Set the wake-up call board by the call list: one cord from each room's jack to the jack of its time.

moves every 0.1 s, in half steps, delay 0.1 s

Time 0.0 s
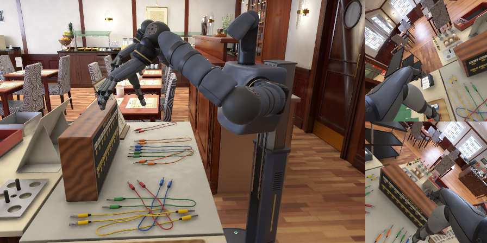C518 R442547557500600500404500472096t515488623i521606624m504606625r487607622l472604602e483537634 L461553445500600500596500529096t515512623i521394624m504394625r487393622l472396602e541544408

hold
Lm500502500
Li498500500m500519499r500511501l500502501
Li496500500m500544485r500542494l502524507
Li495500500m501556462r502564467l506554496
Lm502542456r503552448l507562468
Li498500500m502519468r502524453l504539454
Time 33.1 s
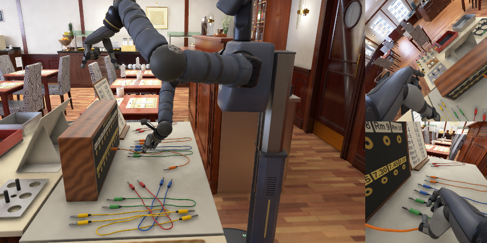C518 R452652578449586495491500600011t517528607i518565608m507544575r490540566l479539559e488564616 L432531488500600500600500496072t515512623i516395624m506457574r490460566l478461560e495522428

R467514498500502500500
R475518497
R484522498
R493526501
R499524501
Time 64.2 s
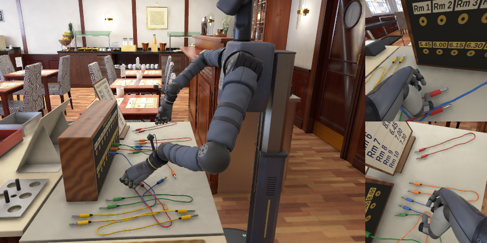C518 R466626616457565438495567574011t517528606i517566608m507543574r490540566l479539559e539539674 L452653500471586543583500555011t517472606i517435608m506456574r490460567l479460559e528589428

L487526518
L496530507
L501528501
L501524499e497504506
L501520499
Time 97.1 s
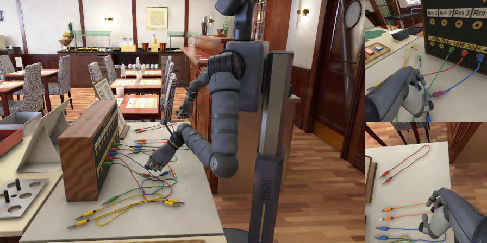C518 R495626646440565454518567572011t517528606i517566608m507543574r490540566l479539559e582539679 L471645521460586533555494583011t517471606i517435608m506457574r490460566l479462559e540608455

L497520503497504503500
hold
L500502500500500500500
L500500500
L497500500
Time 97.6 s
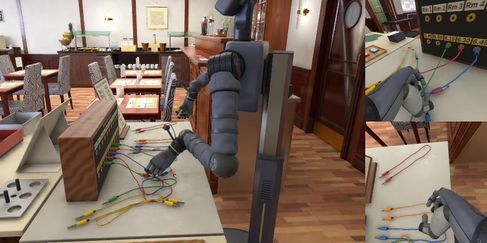C518 R495626646440565454518567572011t517528606i517566608m507543574r490540566l479539559e582539679 L471651522459586531561500580011t517471606i517435608m506457574r490460566l479462559e540608455

L486498503
L472498505e477504508
L465498507e472506511
L460498508e472506514
L456500509
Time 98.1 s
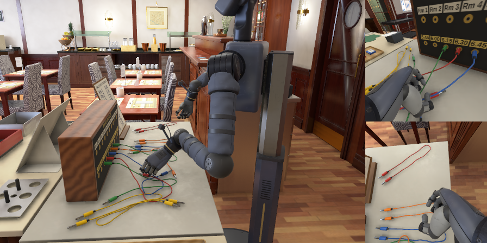C518 R495626646440565454518567572011t517528606i517566608m507543574r490540566l479539559e582539679 L465651523459586531560500580011t517471606i517435608m506457574r490460566l479462559e536609457

L456508509
L470522507
L486532505
L503530506
L515524507
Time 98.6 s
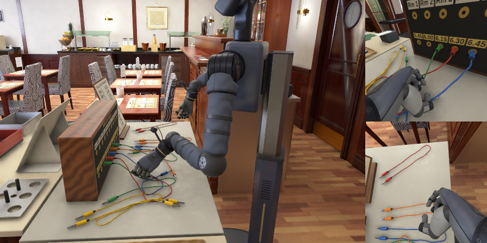C518 R495626646440565454518567572011t517528606i517566608m507543574r490540566l479539559e582539679 L456656526459586531560500580011t517471606i517435608m506457574r490460566l479462559e532610461

L524520507
L525516506
L520516500t499501501e506498497
L516518496
L511520492t496503503
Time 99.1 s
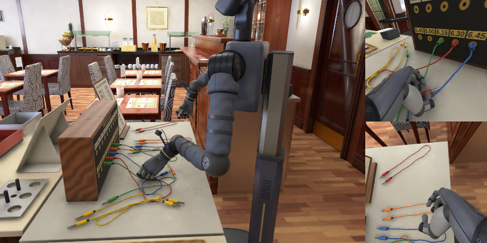C518 R495626646440565454518567572011t517528606i517566608m507543574r490540566l479539559e582539679 L461660527459585531561500580009t520470604i517435608m506457574r490460566l479462559e534611462

L510520493t494503503
L506510497
hold
L506508497500500497500t495503501
hold
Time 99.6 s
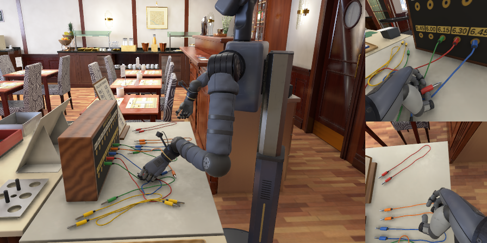C518 R495626646440565454518567572011t517528606i517566608m507543574r490540566l479539559e582539679 L462662527459586531560500580010t519471606i517434608m506457574r490460566l479462559e535610462

hold
Lt494503501
Lt496499501i500504500
Lt498497500i500505500
Lt499497500i501505500
Lt499497500i501505500
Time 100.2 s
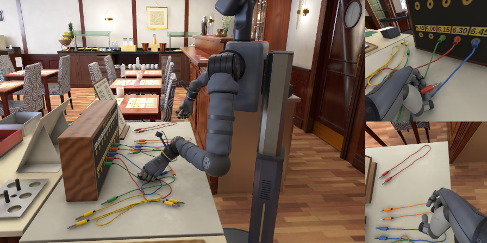C518 R495626646440565454518567572011t517528606i517566608m507543574r490540566l479539559e582539679 L462662527459586531560500580009t518470607i518436608m506457574r490460566l479462559e535610462

Lt499497500i501506500
Lt498501500i500506500
Lt498503499i500506499
Lt499498498i500505497
Lt500490495i502511493m500500497r500499498l500499498
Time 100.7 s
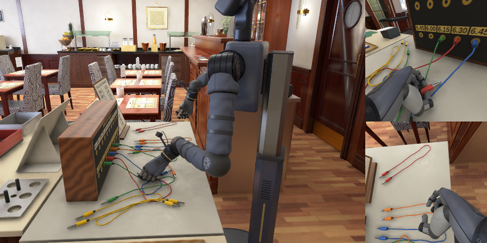C518 R495626646440565454518567572011t517528606i517566608m507543574r490540566l479539559e582539679 L462662527459586531560500580005t519468606i518441609m506457574r490460566l479462559e535610462

Lt501483492i504516489r500500497l501500497
Lt501482491i504517489m500500497r500500497l501499497
Lm500500497r500500497l501499497
Lt501483491m500500497r500500497
Li504518489m500500497l500500498
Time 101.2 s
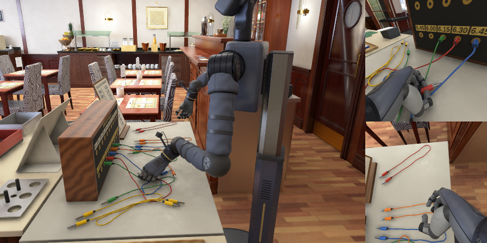C518 R495626646440565454518567572011t517528606i517566608m507543574r490540566l479539559e582539679 L462662526459586531560500580001t519465605i518443608m506456570r490460562l479460556e535610462

Li504518488m500500497r500500497l500500498
hold
Lt501483490m500500497r500499497l500499498
hold
hold
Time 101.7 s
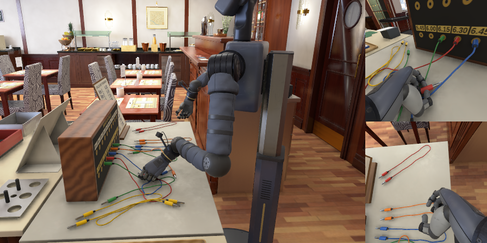C518 R495626646440565454518567572011t517528606i517566608m507543574r490540566l479539559e582539679 L462662526459586531560500580001t519465606i518442608m507456566r490459559l479460553e535610462

Li504519488m500499498r500499498l500499499
hold
L504500499
L503484494501500496500
L502466487503500492500
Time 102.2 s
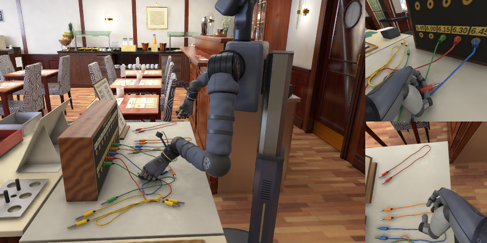C518 R495626646440565454518567572011t517528606i517566608m507543574r490540566l479539559e582539679 L463662526459586531560500580001t519465606i518442609m507455563r490458557l478458551e535610461

L497454480503500489500
L496452482503500489500e486490477
L499454490e487494487
L500450497503498497500e492498497
L500438500504494496500e491500503
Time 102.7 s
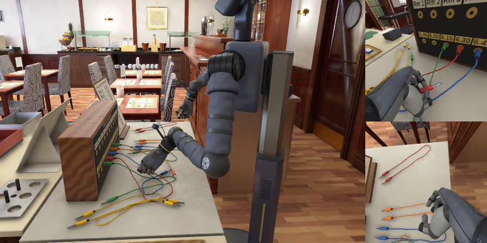C518 R495626646440565454518567572011t517528606i517566608m507543574r490540566l479539559e582539679 L463650523467588533560493580001t518465606i518443609m507455563r490458556l478458551e533608457

L496428496507490496500e489500506
L490426484513484493500e490502507
L486434472519478490500e491502506
L481450463521474490500
L479462459521474490500
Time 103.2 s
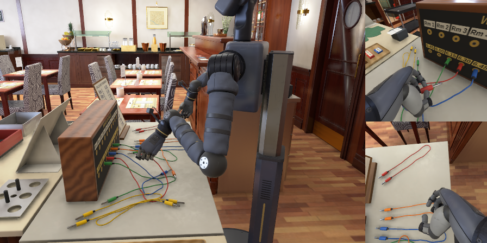C518 R495626646440565454518567572011t517528606i517566608m507543574r490540566l479539559e582539679 L461632519467586538549481585001t518465606i518443609m507455563r490458556l478458551e531608458

L479466459521474490500
L479466459523474492500
L479466459523474495500
L479468459523472495500e500502506
L479468459524472496500
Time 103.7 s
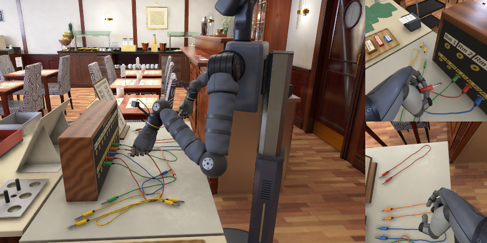C518 R495626646440565454518567572011t517528606i517566608m507543574r490540566l479539559e582539679 L455621508463580548525459588001t518465606i518443609m507455563r490458556l478458551e532609459

L478468460523474497500
L475474463521474499500
L469484466520476500500
L461504474518478502500
L458518482514482500500
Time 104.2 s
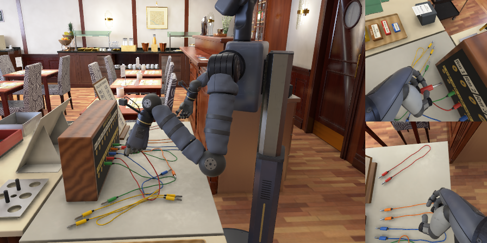C518 R495626646440565454518567572011t517528606i517566608m507543574r490540566l479539559e582539679 L448614498452569554502440580001t518465606i518443609m507455563r490458556l478458551e531611463

L463522491510488502500
L473518495506494500500
hold
L497502500
hold
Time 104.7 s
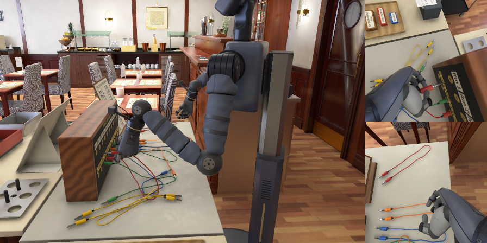C518 R495626646440565454518567572011t517528606i517566608m507543574r490540566l479539559e582539679 L439618495447565555495433574001t518465606i518443609m507455563r490458556l478458551e529611467

hold
hold
hold
L487494496e487496493
L476490493e476494493
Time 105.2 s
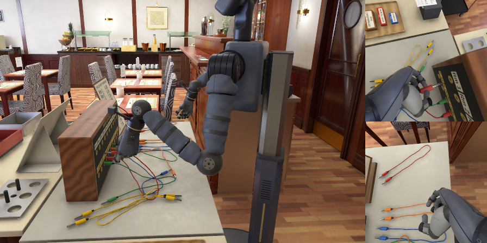C518 R495626646440565454518567572011t517528606i517566608m507543574r490540566l479539559e582539679 L439618495447565554495433574001t518465606i518443609m507455563r490458556l478458551e529612467

L476494493e477496497
L480498497
L484500498501500501500
L487498498
L489498497
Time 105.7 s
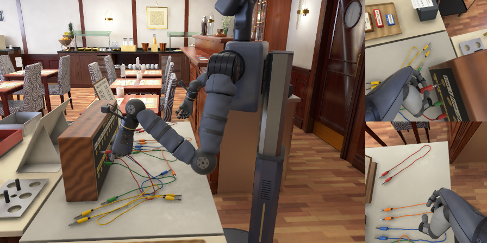C518 R495626646440565454518567572011t517528606i517566608m507543574r490540566l479539559e582539679 L434617494446564555495433574001t518465606i518443609m507455563r490458556l478458551e524610466

L489500497
L490500498
L490500498
hold
hold
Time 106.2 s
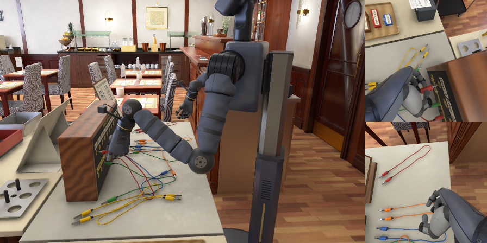C518 R495626646440565454518567572011t517528606i517566608m507543574r490540566l479539559e582539679 L431617493446564555495433574001t518465606i518443609m507455563r490458556l478458551e521610466

hold
L490498498
L482496498
L480492500
L482490498
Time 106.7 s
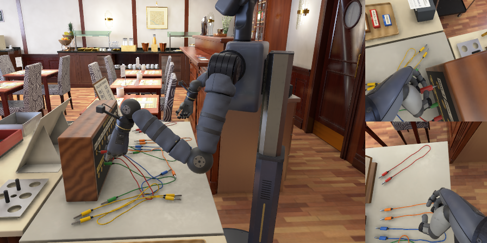C518 R495626646440565454518567572011t517528606i517566608m507543574r490540566l479539559e582539679 L429616493446564555495433574001t517465606i518443609m507455563r490458556l478458551e520610467

L483492494
L482496490
L479500490
L477504491t506482490r499499499
L477506497
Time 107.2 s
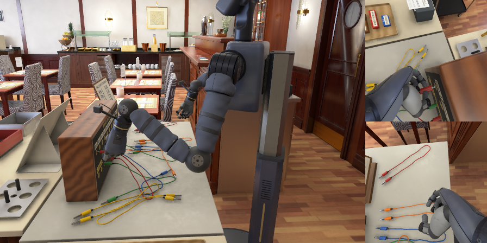C518 R496626646440565453517567572011t517528606i517566608m507543574r490540566l479539559e582539679 L428616493447565555495433574001t514465606i518442609m507455563r490458556l478458551e518609467

L477506503
L476504504
L476500507
L476496507
L480494505500500500500t505482490
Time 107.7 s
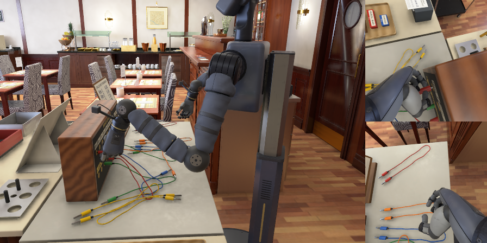C518 R496626646440565454517567572011t517528606i517566608m507543574r490540566l479539559e582539679 L425617493446564554495433574001t515465605i518442609m507455563r489457556l478458551e517609468

L484496501
L490498498
L500498497
L510498499
L511498500e509500492
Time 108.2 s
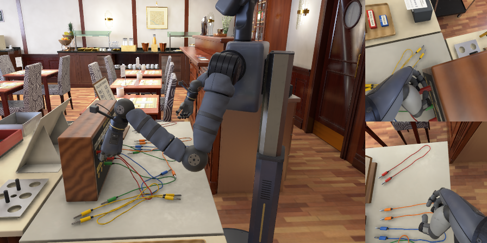C518 R496626646440565454518567572011t517528606i517566608m507543574r490540566l479539559e582539679 L424616493446564554494433574001t515465606i518442609m507455563r489457556l478458551e516609468

hold
hold
L507498502t502486492i503515490
Lt500495498i501506497
Lt500501500i500499500
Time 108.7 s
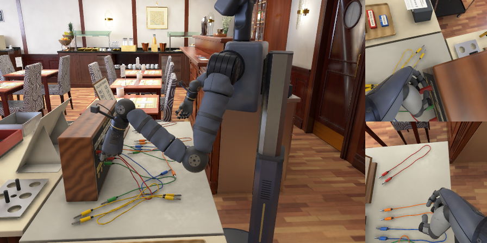C518 R495626646440566454518567572011t517528606i517566608m507543574r490540566l479539559e582539679 L425616493446564554495433574001t517465606i518442609m507455563r489457556l478458551e517609467

Lt500503500i499498499
Lt500504501i500497500
Lt499505501i499496500
Lt500505501i499492499m500501505r500502504l500501502
Lt500502499i499495498m500500506r500501504l501502505
